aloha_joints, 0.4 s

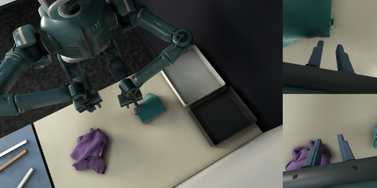R joints 114 38 -114 127 -80 66 -96, 341 -100 889, 0 10 -99, 1 99 10, 33. L joints 91 28 -103 111 86 -77 78, 384 65 816, 0 0 -100, -11 -99 0, 28. Torso joints 317. Base. Camera 747 -44 1807, -36 17 -92, 47 88 -2
[1.583, 0.480, -1.806, 1.941, 1.496, -1.350, 1.357, 0.26, 1.981, 0.658, -1.995, 2.211, -1.392, 1.148, -1.679, 0.30, 0.317, 0.000, 0.000, 0.000]

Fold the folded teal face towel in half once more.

[1.620, 0.499, -1.775, 1.958, 1.535, -1.382, 1.092, 0.33, 1.981, 0.658, -1.995, 2.211, -1.392, 1.149, -1.679, 0.30, 0.317, 0.000, 0.000, 0.000]
